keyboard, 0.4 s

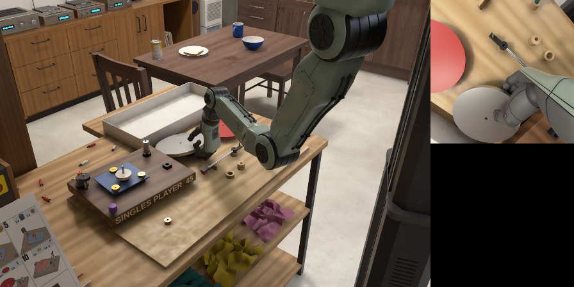R -76 811 1337, -66 58 48, 47 82 -34, 33, tips 19 30 148, 30 82 149, 8 82 149, -13 48 79. Base. Camera 869, 0 52 86, 100 0 0

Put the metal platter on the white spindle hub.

> a1 r5 w1 x1 middle 1 0 0
